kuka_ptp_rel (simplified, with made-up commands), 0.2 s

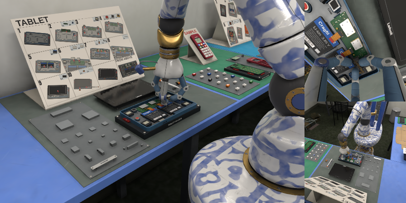R joints -18 30 -35 116 28 41 24, 464 -79 22, 2 1 -100, 51 -86 0, 19, tips 0 -18 132, 16 9 133, -15 9 132. Torso joints 412. Base. Camera -84 497 419, 65 -61 -45, -68 -73 -1

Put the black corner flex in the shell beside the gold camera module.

GRIP(21.8)
SET_thumb({thumb_x 0.0, thumb_y -1.6, thumb_z 0.8})
SET_middle({middle_x -1.1, middle_y 0.5, middle_z 0.7})
